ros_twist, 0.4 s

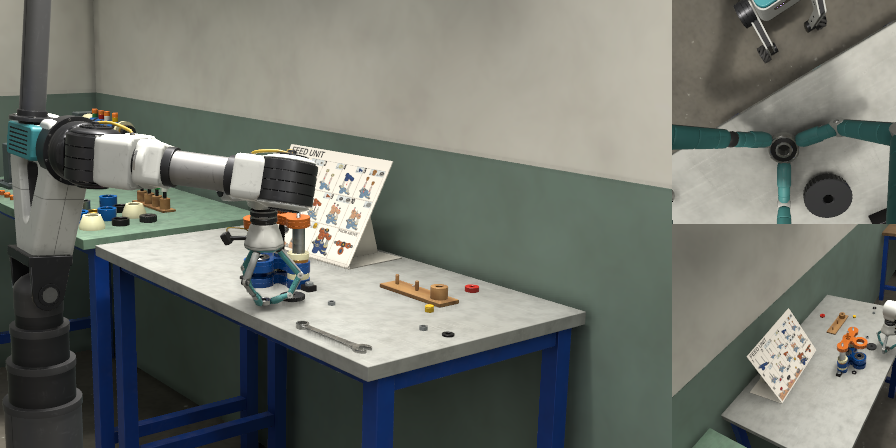R 444 -183 -11, 0 0 -100, 86 51 0, 28, tips 0 -21 167, 18 10 167, -17 10 167. Base. Camera -711 -2015 644, 58 79 -21, 81 -59 1

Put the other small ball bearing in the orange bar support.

twist: {linear: {x: 0.067, y: 0.072, z: 0.173}, angular: {x: 0.01, y: 0.00, z: 0.15}}
gripper: {position: 0.013}
thumb: {thumb_x: 0.000, thumb_y: 0.000, thumb_z: 0.000}
index: {index_x: 0.000, index_y: 0.000, index_z: 0.000}
middle: {middle_x: 0.000, middle_y: 0.000, middle_z: 0.000}
cmd_vel: {linear: {x: 0.000, y: 0.000}, angular: {z: 0.000}}
